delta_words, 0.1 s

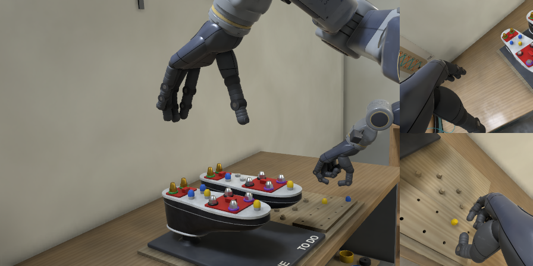R 350 410 1124, 0 100 1, -80 0 61, 13, tips 17 27 107, 17 67 108, 6 44 74, -10 40 66, -21 39 60. L 8 101 619, 0 100 0, 77 0 -64, 96, tips 15 12 123, 21 -106 124, 4 -106 125, -13 -107 122, -28 -104 102. Base. Camera 482, -1 20 98, 100 6 0

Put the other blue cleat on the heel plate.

R right 36 down 23 away 13 cw 2 open 1t500500500i500499500m500500500l500500500 L right 0 tipaway 0 B500500500
